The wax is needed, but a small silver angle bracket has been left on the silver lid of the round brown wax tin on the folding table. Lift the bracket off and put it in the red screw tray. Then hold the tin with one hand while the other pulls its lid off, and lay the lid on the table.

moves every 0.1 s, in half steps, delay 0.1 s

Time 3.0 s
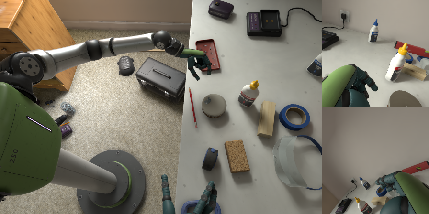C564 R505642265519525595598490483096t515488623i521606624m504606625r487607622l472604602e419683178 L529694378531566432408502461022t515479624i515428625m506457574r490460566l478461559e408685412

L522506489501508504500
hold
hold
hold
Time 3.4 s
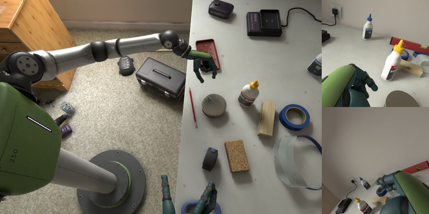C564 R505642265519525595598490483096t515488623i521606624m504606625r487607622l472604602e419683178 L532695375526567430406500465022t515479624i515428625m506457574r490460566l478461559e415684409

L500502497
L499504487500494500500
L500508473500490500500
L500510457500486500500
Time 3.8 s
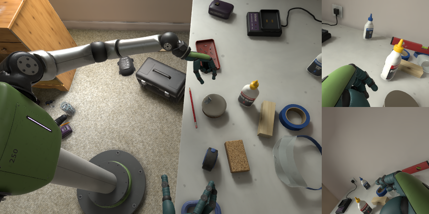C564 R505642265519525595598490483096t515488623i521606624m504606625r487607622l472604602e419683178 L532696374528567431407500463022t515479624i515428625m506457574r490460566l478461559e414685409

L501512449500482500500
L499514448500480500500
L501516449500482500500
L503520460500488500500
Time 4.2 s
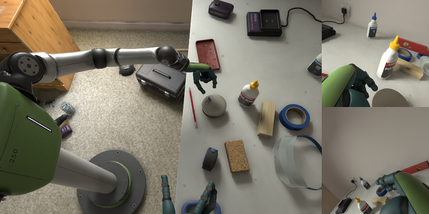C564 R505642265519525595598490483096t515488623i521606624m504606625r487607622l472604602e419683178 L533698363536567435413500451022t515479624i515428625m506457574r490460566l478461559e414690404

L505524472500494500500
L505524485
L505520490
L503512495
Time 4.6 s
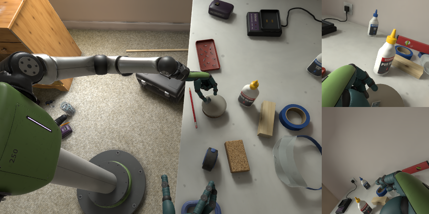C564 R505642265519525595598490483096t515488623i521606624m504606625r487607622l472604602e419683178 L534703358539567437415500447022t515479624i515428625m506457574r490460566l478461559e414695398

hold
L500500500
hold
Lt500496500i500502500
L500504503t500494500i500505500
L500510503t500494500
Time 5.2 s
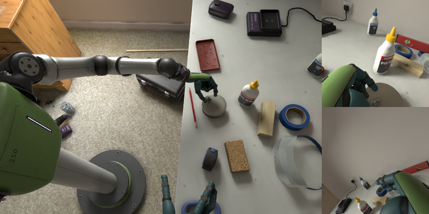C564 R505642265519525595598490483096t515488623i521606624m504606625r487607622l472604602e419683178 L534704358539567437415500447020t515478625i515428625m506457574r490460566l478461559e415695398

L500514503t500495500i500505500
L501514502t500495500i500505500
L500512500t500496500i500505500
L500508500t500496500i500505500
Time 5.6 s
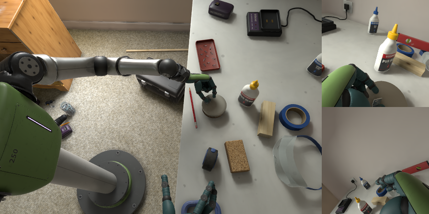C564 R505642265519525595598490483096t515488623i521606624m504606625r487607622l472604602e419683178 L534707358539567437415500447010t515471625i516434626m506457574r490460566l478461559e414696398

Lt500496500i500505500
L500502500t500495500i500505500
Lt499495500i500505500
L500502500t500495500i501506500
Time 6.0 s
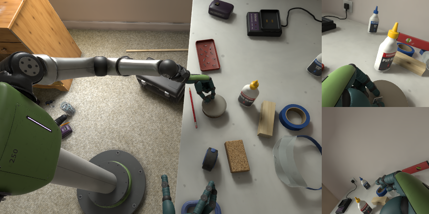C564 R505642265519525595598490483096t515488623i521606624m504606625r487607622l472604602e419683178 L534708358539567437415500447002t515466625i516440626m506457574r490460566l478461559e414696397

Lt500495500i501506500
Lt500495500i501506500
Lt500495500i500505500
Lt500497499
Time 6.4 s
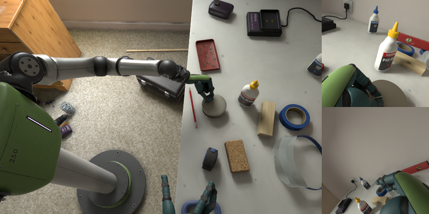C564 R505642265519525595598490483096t515488623i521606624m504606625r487607622l472604602e419683178 L534708358539567437415500447000t515461625i517446626m506457574r490460566l478461559e414696397

Lt500493497i501508497m500500498r500500499l501500499
Lt501489495i502512495m500500497r500500497l501500497
Lm500500497
Lt502488496m500500497r500500497
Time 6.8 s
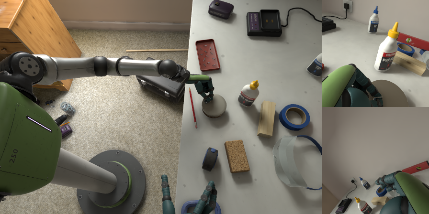C564 R505642265519525595598490483096t515488623i521606624m504606625r487607622l472604602e419683178 L534708358539567437415500447000t515460624i517448625m506457572r490460564l479461557e414696397

Lm500500497r500500497l501500498
Lm500500497l500500498
Li502511496m500500497r500500497l500500498
Lm500500497r500499497l500500498
hold
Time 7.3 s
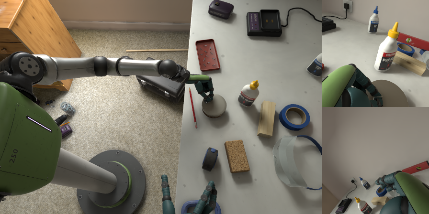C564 R505642265519525595598490483096t515488623i521606624m504606625r487607622l472604602e419683178 L534708358539567437415500447000t515459624i517448625m506457568r490460560l479460555e414696397

Rt500497499i500504498m500502499 Lm500500497r500499498l500499498
Rt499489495i500513494m500508496r500505498l500502499
Rt499482490i500519488m500515491r500512493l499507495
Rt501480486i500520486m500516489r500520486l498515488 Lm500499498r500499499l500499499
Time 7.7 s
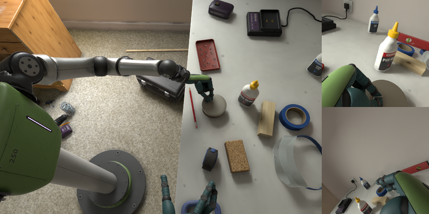C564 R505642265519525595598490483096t515485622i521608623m504609624r487608621l472605602e419683178 L534708358539567437415500447000t515459624i517448626m506457565r490459558l478460552e414696397

Rt500486488i500513489m500515488r500515489l498517485
Rt502492492i500508492m500511491l499512488
Rt498497496r500506494 Lm500499499r499499499l500499499
Rt499499499l499504495
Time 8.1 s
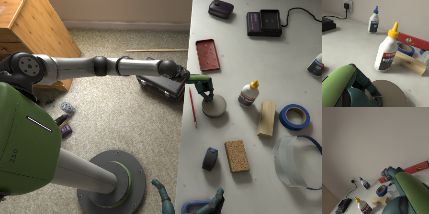C564 R505642265519525595598490483096t515465608i521628609m504628611r487626609l470621588e419683178 L534708358539567437415500447000t515459624i517448626m506456563r490458557l478459551e414696397

Rt500500499l499504496 L500498500
L500486500
R501502502r500501500l499502497 L500472503
R505512512497500500500 L501462513
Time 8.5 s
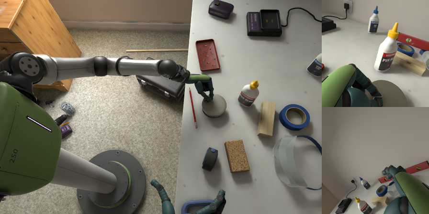C564 R505642265519525595598490483096t515464606i521630607m504631608r487630604l470624585e419683178 L534707358539567437415500447000t515459624i517448626m506455562r490458556l478458551e414696397

R510522526494498500500 L504460529
R516534539491496502500 L509474559503500500500
R521544548489496502500 L511494586504500502500
R527554561487496501500 L513504600504502502500e497462542
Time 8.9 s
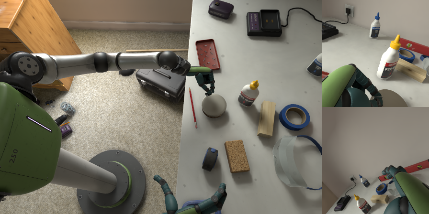C564 R507647269517529594598490485096t515464606i521630607m504631608r487631604l469625583e421685181 L535700365539567437415500447000t515459624i517448626m506455562r490458556l478458551e415692401

R531562569486496502500l500500501 L514504607503502503500
R532566573483496502500 L513504606503500503500
R532568576483494502500l500501500 L513504600504500502500
R532568576483494502500 L512506593
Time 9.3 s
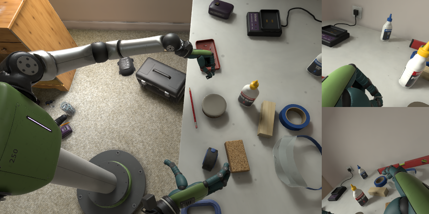C564 R513660283514539591599489489096t515464606i521630607m504631608r487631604l469625584e428688192 L538701387537570439415500448000t515459624i517448626m506455562r490458556l478458551e415684409

R533568575483496502500 L511504589503502500500
R533568575483496502500 L510504581504502502500
R532568576483494502500l500501499 L510504576
R532568576483494502500 L510506569503500503500
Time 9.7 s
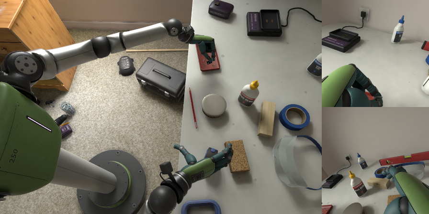C564 R520676300509550586599490495096t515464606i521630607m504631608r487631604l469624584e436690205 L540702406536571440414500449000t515459624i517448626m506455562r490458556l478458551e418679411

R533568577483496502500 L507510563
R532566573484496500500 L505522546
R531566572484496500500e527486564 L504534531503500500500
R528558566486496502500 L502540517
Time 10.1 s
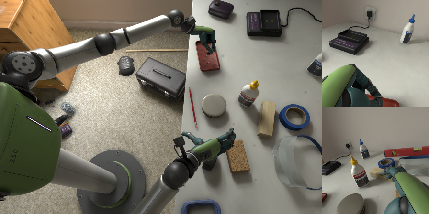C564 R527691316505561579600491501096t515464606i521630607m504631608r487631604l469625583e442689219 L542704420535572440414500450000t515459624i517448626m506455562r490458556l478458551e424676410

R525550556489496502500 L501538507
R520544547490498501500 L500534503
R517536541490498501500 L500528500
R513528534493498501500 L500522500
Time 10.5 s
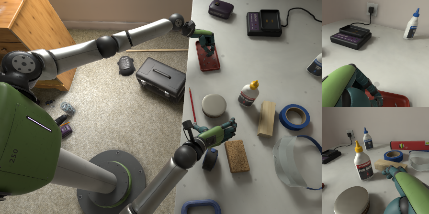C564 R532703328501568574600492505096t515464606i521630607m504631608r487631604l469625583e447686232 L542712422534573441414500450000t515459624i517448626m506455562r490458556l478458551e426677407

R511520525494500500500 L500518500
R505512512 L500508500t503489496r500499500
R501504502
R500500500500500500500
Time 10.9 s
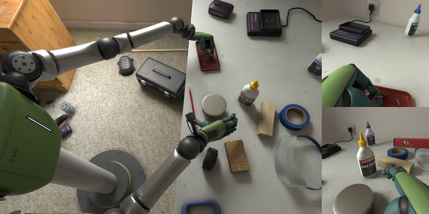C564 R534707334501571571600493506096t515464606i521630607m504631608r487631604l469625583e449684239 L542716422535573441414500450000t515459624i517448626m506455562r490458556l478458551e426677406

hold
R500500500 Lt502492498i501509497
Lt500497499i500503499
Lt500501500i500499500
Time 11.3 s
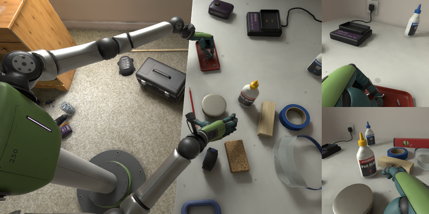C564 R534707334501571571600493506096t515464606i521630607m504631608r487631604l469625583e449684239 L542716422535573441414500449000t515459624i517448626m506455562r490457556l478458551e426677406

Lt500501500
Lt500502500i500498500
Lt501502500i500498500
Lt500506500i499493500m500500502r500501501l500501501
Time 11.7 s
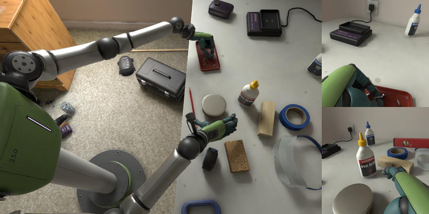C564 R534708333501571571600493506096t515464606i521630607m504631608r487631604l469625583e449684239 L542716422535573441414500449000t515461624i516446626m506455562r490457556l478458551e426677406

Lt500507500i499492500r500500503l501503503
Lt500505500i499494500m500502507r500502506l501503504
Lm500502508r500501504l501501505
Lr500503504l501500504
